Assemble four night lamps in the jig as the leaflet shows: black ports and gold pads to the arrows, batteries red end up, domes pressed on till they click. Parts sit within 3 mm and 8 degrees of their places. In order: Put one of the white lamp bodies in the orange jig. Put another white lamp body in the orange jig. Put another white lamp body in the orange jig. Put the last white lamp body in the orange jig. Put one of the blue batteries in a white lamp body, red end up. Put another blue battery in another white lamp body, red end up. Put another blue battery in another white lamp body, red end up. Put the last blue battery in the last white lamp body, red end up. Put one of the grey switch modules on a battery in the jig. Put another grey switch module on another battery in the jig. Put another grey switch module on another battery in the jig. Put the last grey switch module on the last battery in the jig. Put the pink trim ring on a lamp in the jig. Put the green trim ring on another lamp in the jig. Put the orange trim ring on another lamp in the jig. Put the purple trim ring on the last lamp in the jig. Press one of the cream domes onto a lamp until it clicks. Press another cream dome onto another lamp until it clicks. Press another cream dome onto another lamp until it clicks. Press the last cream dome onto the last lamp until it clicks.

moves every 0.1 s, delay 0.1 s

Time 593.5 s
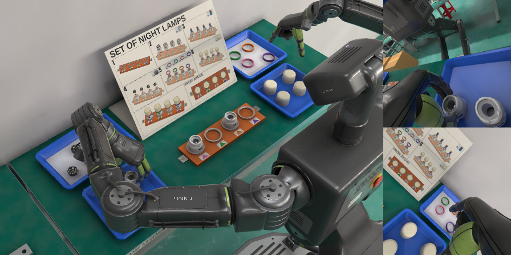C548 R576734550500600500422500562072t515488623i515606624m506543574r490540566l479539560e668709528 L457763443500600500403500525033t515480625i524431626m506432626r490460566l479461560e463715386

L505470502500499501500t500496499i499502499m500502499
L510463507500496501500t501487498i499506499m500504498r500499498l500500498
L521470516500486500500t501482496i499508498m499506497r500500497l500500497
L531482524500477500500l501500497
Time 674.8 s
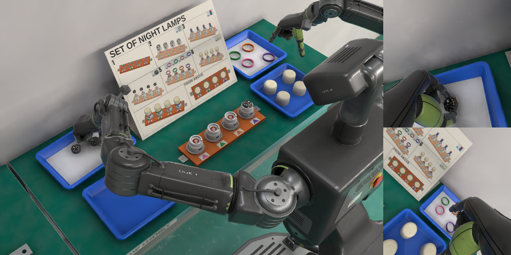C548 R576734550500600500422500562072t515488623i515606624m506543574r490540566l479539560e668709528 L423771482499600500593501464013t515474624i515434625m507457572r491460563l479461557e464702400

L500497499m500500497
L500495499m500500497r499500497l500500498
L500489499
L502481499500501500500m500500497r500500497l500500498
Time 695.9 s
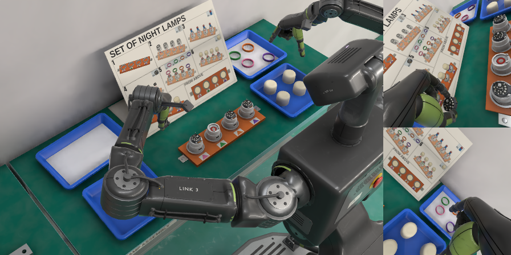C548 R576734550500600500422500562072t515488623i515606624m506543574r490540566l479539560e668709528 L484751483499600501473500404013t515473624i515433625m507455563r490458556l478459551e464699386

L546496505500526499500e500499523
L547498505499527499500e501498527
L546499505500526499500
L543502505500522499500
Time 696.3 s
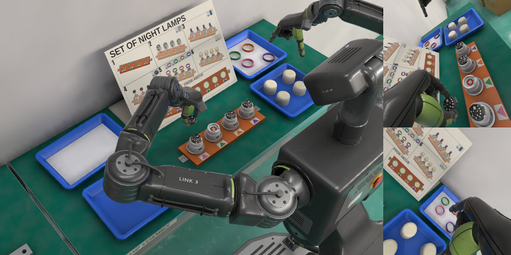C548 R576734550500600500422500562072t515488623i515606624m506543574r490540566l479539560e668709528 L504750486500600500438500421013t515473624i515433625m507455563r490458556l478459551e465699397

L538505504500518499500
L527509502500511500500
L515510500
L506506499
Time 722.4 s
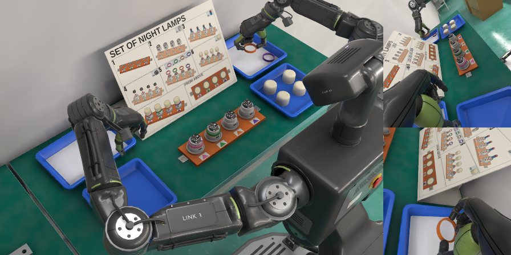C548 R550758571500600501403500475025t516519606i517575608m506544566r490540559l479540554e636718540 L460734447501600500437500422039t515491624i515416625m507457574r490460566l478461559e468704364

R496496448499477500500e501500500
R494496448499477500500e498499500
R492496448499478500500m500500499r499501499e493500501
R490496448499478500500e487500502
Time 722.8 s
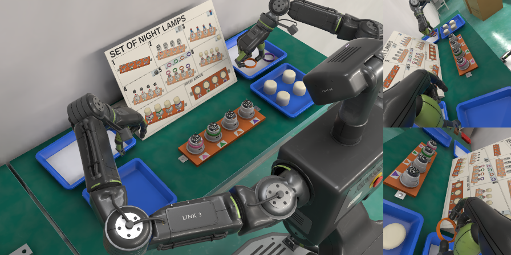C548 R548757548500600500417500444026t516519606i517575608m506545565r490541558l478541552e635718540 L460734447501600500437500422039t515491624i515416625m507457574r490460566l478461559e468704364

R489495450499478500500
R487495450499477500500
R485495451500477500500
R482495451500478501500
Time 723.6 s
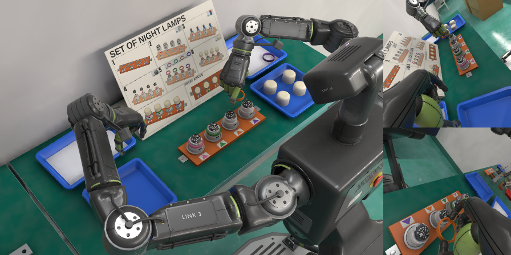C548 R533755507501600500469501405026t516519606i517575608m506544564r490541557l478541552e610718540 L460734447501600499437500422039t515491624i515416625m507457574r490460566l478461559e468703364

R489506474499491501500
R496510486
R499505495
hold
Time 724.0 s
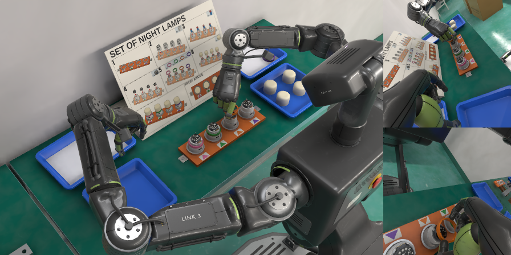C548 R529758499500600500477500403026t516519606i517575608m506544564r490541557l478541552e604720538 L460734447501600500437500422039t515491624i515416625m507457574r490460566l478461559e468704364

hold
hold
R502502501499500499500
R502504503
R502507502
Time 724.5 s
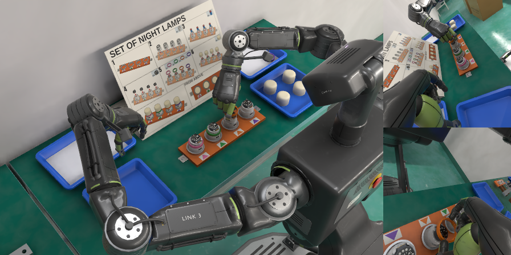C548 R529759500501600499477499403026t516519606i517575608m506544564r490541557l478541552e604721538 L460734447501600500437500422039t515491624i515416625m507457574r490460566l478461559e468704364

R502509501
R502510500
R501509500
R501508499t501503500i500495498r500501500
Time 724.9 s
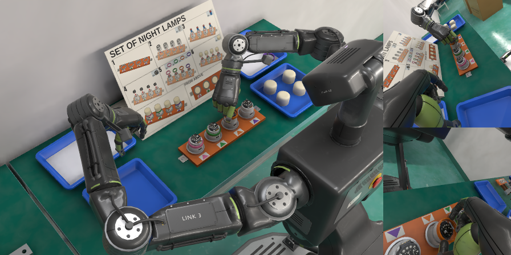C548 R529763500501600499477499403026t516519606i517575608m506544564r490541557l478541552e604723538 L460734447501600500437500422039t515491624i515416625m507457574r490460566l478461559e468704364

R501508499
R502506500
R501503500
R501501500
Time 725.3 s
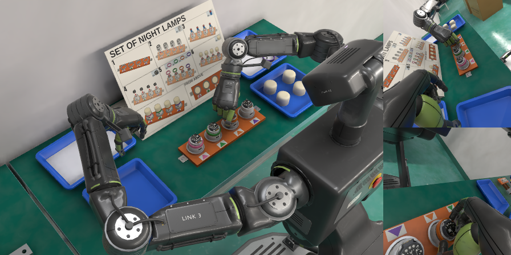C548 R530766500501600499477499403026t517519607i516574607m506544564r490542558l478541552e604725538 L460734447501600500437500422039t515491624i515416625m507457574r490460566l478461559e468704364

hold
hold
hold
R501497500t500502500i500498500
R501494500t500501500i500499500
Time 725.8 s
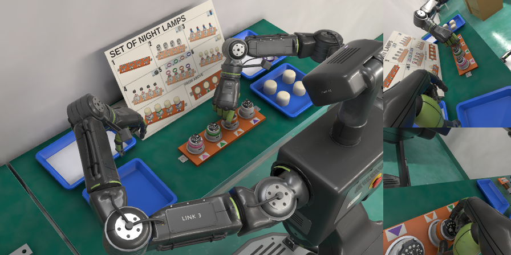C548 R529766500501600499477499403026t517519607i516574607m506544564r490542558l478541552e604725538 L460734447501600500437500422039t515491624i515416625m507457574r490460566l478461559e468704364

R501489500t499498500i500502500
R501482500t499495502i499504501
R501470500t498492508i499510510m500500502r500500502l500500502e499482501
R503463503500501500500t499488515i499513518m500499505r500500503l500500503
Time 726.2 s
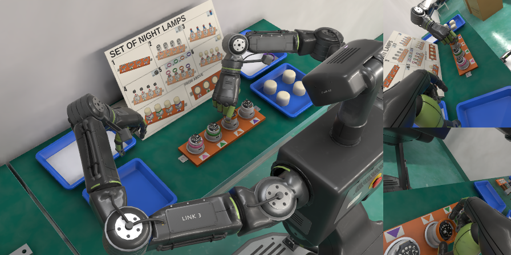C548 R529758500501600499477499403034t516514610i515580611m506544565r490542558l478541553e604720538 L460734447501600500437500422039t515491624i515416625m507457574r490460566l478461559e468704364

R510468518500506500500t499489514i500509514m500499507r500499504l500499503
R517481534500512499500t502493508m500500506r500500504l500500503
R521492543500517500500t500497503i500502502m500500504r500500502
R523500545500520500500i500502501m500500503r500500502l500500502
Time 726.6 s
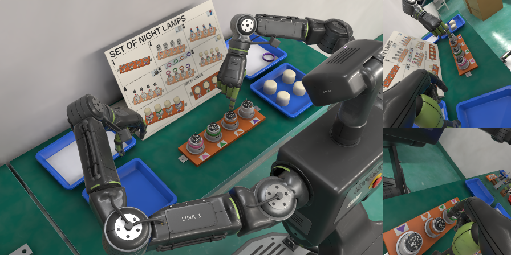C548 R535749512501600499462499408049t516503624i515590625m506544572r490542563l478541557e614716540 L460734447501600500437500422039t515491624i515416625m507457574r490460566l478461559e468704364

R523504545500521500500r500500502e539498504
R522505545500521500500
R522505544501520500500r500500502l501500501
R522505545501521499500r500499501
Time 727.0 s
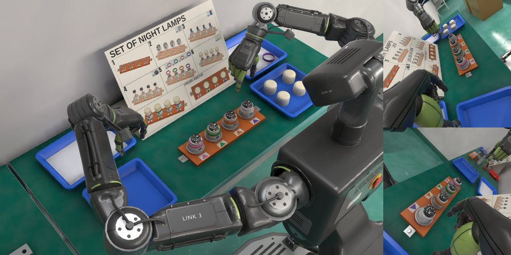C548 R545751532500600499435499424050t515502625i515591626m506543574r490542565l478540558e630717541 L460734447501600500437500422039t515491624i515416625m507457574r490460566l478461559e468704364

R522505545500521499500r500499501l501499501
R522505545501520500500
R522505545501520500500e522500496
R522505545501521500500e520497496
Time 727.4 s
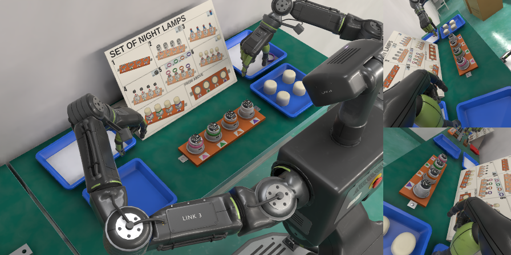C548 R554754551500600499415500448050t515502625i515591626m506543574r490541566l479539559e641717539 L460734447501600500437500422039t515491624i515416625m507457574r490460566l478461559e468704364

R522506544501520500500
R522506544501520500500
R521506544501521500500
R521507543501520500500
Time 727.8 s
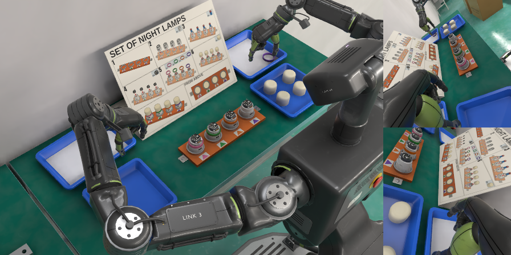C548 R563757571500600499403500477050t515502625i515591626m506543574r490541566l479539559e647718538 L460734447501600500437500422039t515491624i515416625m507457574r490460566l478461559e468704364

R519510539501517500500
R517513533501513500500
R511513522501507500500
R506511511501503500500
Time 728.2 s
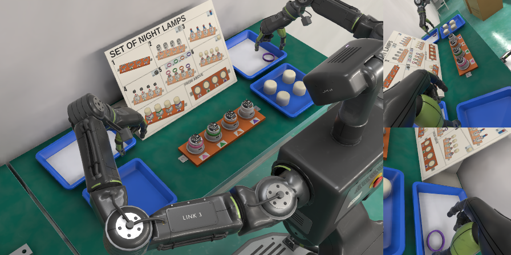C548 R570762585500600499400500496050t515502625i515591626m506543574r490541566l479539559e647719537 L460734447501600500437500422039t515491624i515416625m507457574r490460566l478461559e468704364

R502506503
R501501500
hold
hold
R494498499
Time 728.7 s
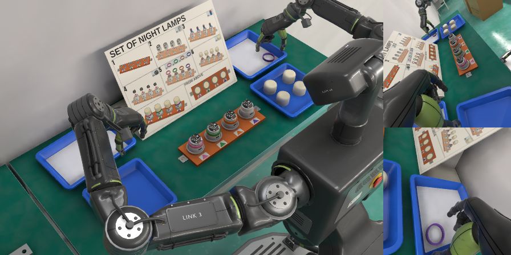C548 R571764586500600500400500497050t515502625i515591626m506543574r490541566l479539559e647720537 L460734447501600500437500422039t515491624i515416625m507457574r490460566l478461559e468704364

R487498499e490496503
R478497498
R474499497
R477507497
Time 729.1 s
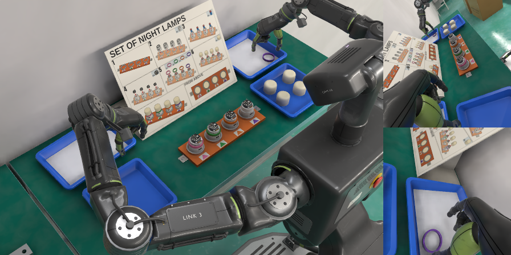C548 R564764586500600500400500497050t515502625i515591626m506543574r490541566l479539559e641719539 L460734447501600500437500422039t515491624i515416625m507457574r490460566l478461559e468704364

R486516498
R494518499
R498513500501500500500
R496506500
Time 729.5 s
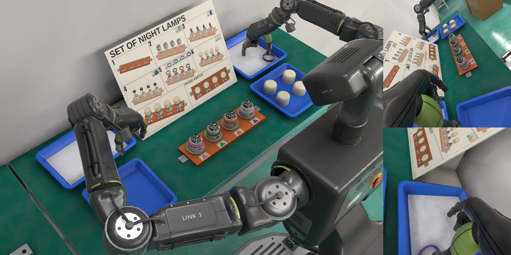C548 R558770586500600500400500497050t515502625i515591626m506543574r490541566l479539559e638722540 L460734447501600500437500422039t515491624i515416625m507457574r490460566l478461559e468704364

R490501499
R485499500
R482499500
R484499500
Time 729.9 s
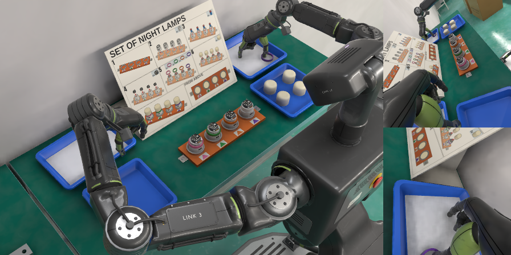C548 R553771586500600500400500497050t515502625i515591626m506543574r490541566l479539559e632723540 L460734447501600500437500422039t515491624i515416625m507457574r490460566l478461559e468704364

R488498500
R495492500
R500486500
R509481500
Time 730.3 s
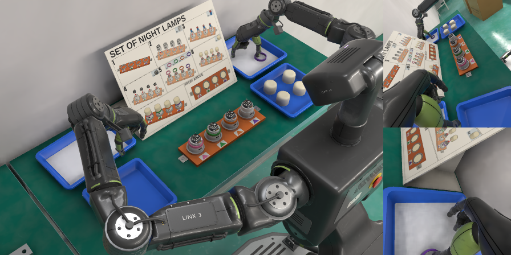C548 R549770586500600500400500497050t515502625i515591626m506543574r490541566l479539559e629722541 L460734447501600500437500422039t515491624i515416625m507457574r490460566l478461559e468704364

R518481499
R526488500
R530497500e524497497
R525501500e518497498
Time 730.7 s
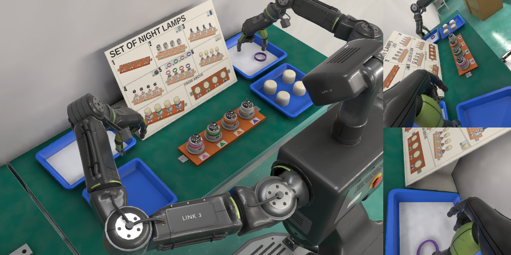C548 R557764586500600501400500497050t515502625i515591626m506543574r490541566l479539559e638720540 L460734447501600500437500422039t515491624i515416625m507457574r490460566l478461559e468704364

R516500500
R508500499
hold
hold
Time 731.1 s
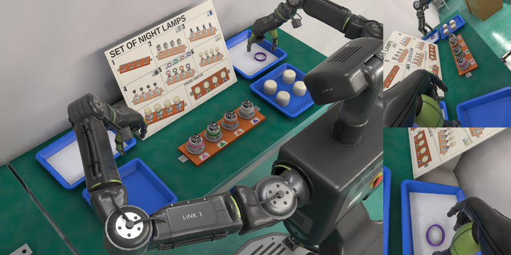C548 R563765586500600501400500497050t515502625i515591626m506543574r490541566l479539559e641719539 L460734447501600500437500422039t515491624i515416625m507457574r490460566l478461559e468704364

hold
R501503500499495500500t500503498i500497496
R501509501499491500500t500504496
R500514500499493500500t500505493i500495492
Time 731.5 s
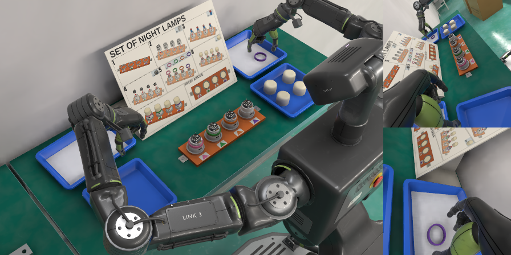C548 R563767587500600500401500490045t515505623i515588623m506543574r490541566l479539559e639720539 L460734447501600500437500422039t515491624i515416625m507457574r490460566l478461559e468704364

R500517499t500504493i500496492
R501517499t500504493i500496493
R501516499t500505491i500496492
R501511500t501505492i501495493
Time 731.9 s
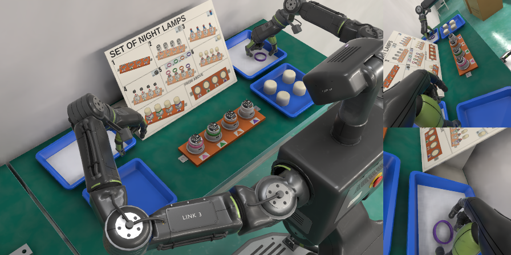C548 R563774587500600499401500488036t515511613i515582613m506543574r490541566l479539559e638724539 L460734447501600500437500422039t515491624i515416625m507457574r490460566l478461559e468704364

R501508500t501505493i501495494
R500504499t501505496i501495497
Rt500505498i500496499
Rt500505499i500495500
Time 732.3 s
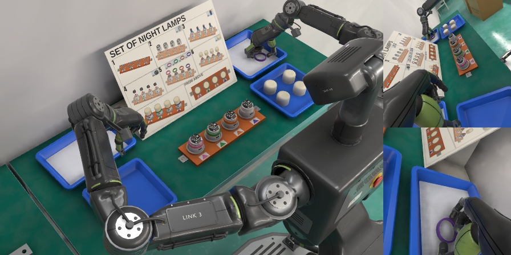C548 R563776587500600499401500488027t516518606i516576607m506543574r490541566l479539559e638725539 L460734447501600500437500422039t515491624i515416625m507457574r490460566l478461559e468704364

R501498499t500501500i500500501
R501492500t500502500i500498500m500500499r500500499l500500499
R501483499501499500500t500503500i500497499m500500497r500500497l500500497
R499471493501495500500i501495498l501500497
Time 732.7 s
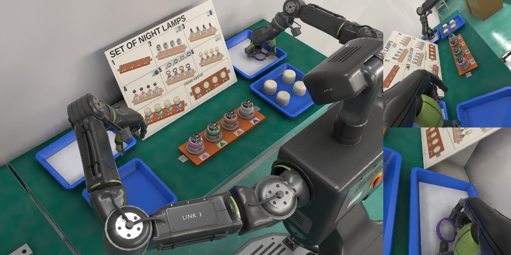C548 R563773587500600500401500487026t516519606i516575608m506543573r490541565l478539558e638724539 L460734447501600500437500422039t515491624i515416625m507457574r490460566l478461559e468704364

R497464484500490500500t501504500m500500497r500500497
R494467472500484500500t501504499m500500497r500500497l501501498e499486502
R491474462500479500500m500500497l500500498
R489482456499477500500m500500497r500500497l500500498
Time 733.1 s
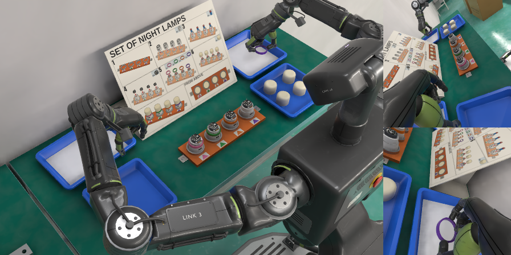C548 R560760576500600500406501466025t516519606i517574607m506544569r490540561l479540555e639719540 L460734447501600500437500422039t515491624i515416625m507457574r490460566l478461559e468704364

R488488452499477500500m500500497l500501498
R488493451499478500500
R489494451499478500500m500501498r500501498l500501499
R489494451499477501500e489499502
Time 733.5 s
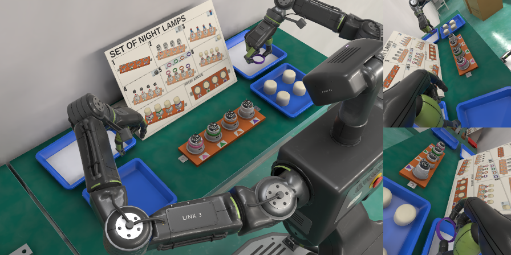C548 R555757555500600500423500436025t517519606i517575607m506544566r490541559l479541553e637719540 L460734447501600500437500422039t515491624i515416625m507457574r490460566l478461559e468704364

R488494451499477500500e486496502
R488494451499477500500
R489494451500478500500
R489495452500478501500
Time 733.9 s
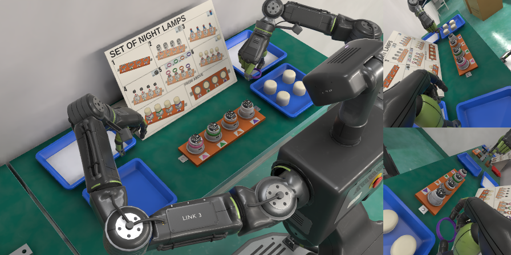C548 R549754534500600500449500414026t517519606i517575607m506545565r490541558l478541553e630718541 L460734447501600500437500422039t515491624i515416625m507457574r490460566l478461559e468704364

R489497453499478500500
R490500456499481500500
R492503461499485500500e478502499
R495507473499492500500e486503499
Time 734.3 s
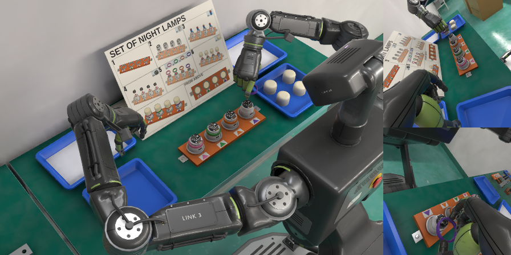C548 R545755515501600500475500403026t517519606i517575607m506545565r490541558l478541553e620719541 L460734447501600500437500422039t515491624i515416625m507457574r490460566l478461559e468703364

R497510486e496502500
R500508494500500500500e500503500
hold
R501498500500500501500
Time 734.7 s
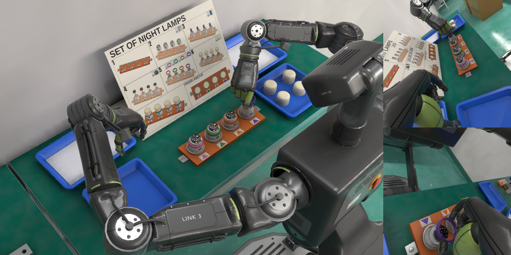C548 R544757511501600500477500403026t517519606i517575607m506545565r490541558l478541553e619720541 L460733447501600500437500422039t515491624i515416625m507457574r490460566l478461559e468704364

hold
hold
R501501501500500499500
R501503502500500498500
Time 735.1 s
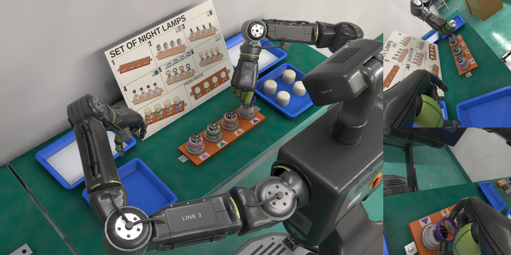C548 R544758512501600500477500403026t517519606i517575607m506545565r490541558l478541553e619720541 L460734447501600500437500422039t515491624i515416625m507457574r490460566l478461559e468704364

R501505502
R501507501
R501508500
R502508500
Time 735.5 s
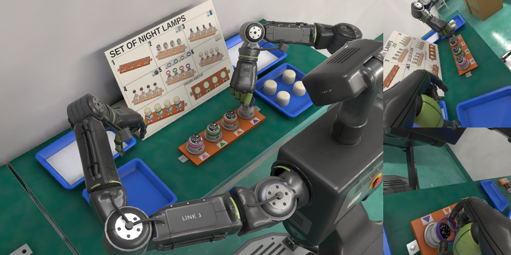C548 R544761512502600500477500403026t517519606i517575607m506545565r490541558l478541553e618721541 L460734447501600500437500422039t515491624i515416625m507457574r490460566l478461559e468704364

R502508500
R501508500
R501507499
R501506499
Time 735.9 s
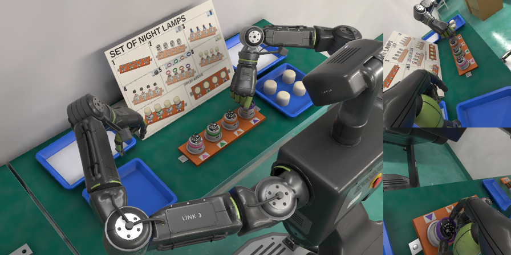C548 R544765512502600500477500403026t517519606i517575607m506545565r490541558l478541553e618723540 L460734447501600500437500422039t515491624i515416625m507457574r490460566l478461559e468704364

R501504500
R501502500
R501501500
hold
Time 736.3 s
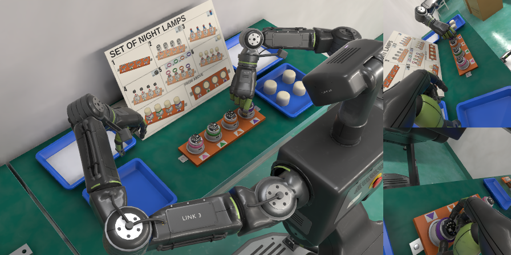C548 R544766512502600500477500403026t517519606i517575607m506545565r490541558l478541553e618724540 L460734447501600500437500422039t515491624i515416625m507457574r490460566l478461559e468704364

hold
hold
R502497500t500502500i500498500
R502495500t499500500i500499500
R501489500t499498501i500502500
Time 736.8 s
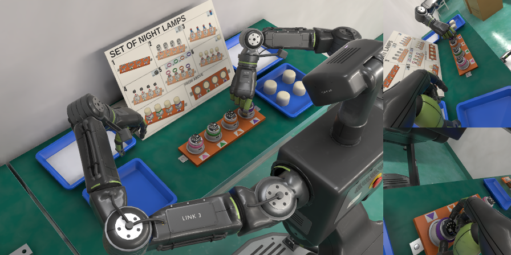C548 R544766512502600500477500403026t516519607i516575607m506545565r490541558l478541553e619724540 L460734447501600500437500422039t515491624i515416625m507457574r490460566l478461559e468704364

R501482500t499496502i499504501
R501471500t499493507i499509510m500500502r500500502l500500502
R501462500t499489514i499513518m500499505l500500503e498480501
R504455503t501488515i500509515m500500506r500499506
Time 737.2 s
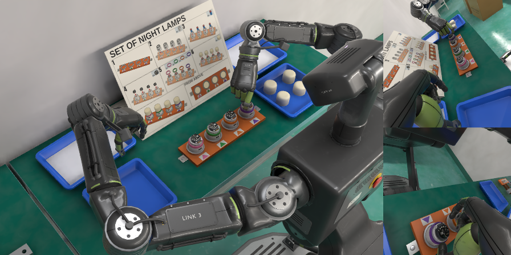C548 R544754512502600500477500403039t515511615i515586619m506544567r490541559l478541554e618718541 L460734447501600500437500422039t515491624i515416625m507457574r490460566l478461559e468704364

R508454506t501492509m500500505l500500503
R516465512t502497503i500501501m500500504r500499504
R521480517t501499501r500500502
R517496514r500500502l500500501
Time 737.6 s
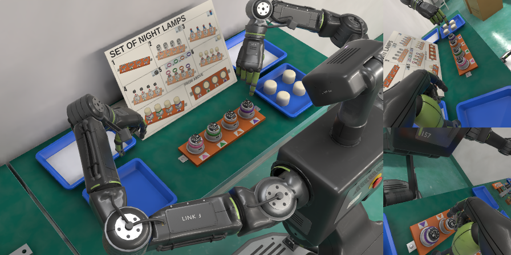C548 R549740517502600500477500403049t517504624i515591625m506544573r490540564l478541557e622712541 L460734447501600500437500422039t515491624i515416625m507457574r490460566l478461559e468704364

R509508507t498499500m500500501
Rl501498502
R501503500
R501500499l500499501
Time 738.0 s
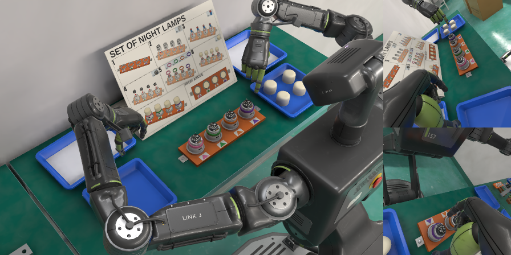C548 R551742519502600500477500403050t515503624i515591625m506544574r490540566l479539559e624714541 L460734447501600500437500422039t515491624i515416625m507457574r490460566l478461559e468704364

Rl500500501
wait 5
Rt500499500i500501500m500500501
Rt500496500i502505500m499501511
Rt500491500i505509500m499509532
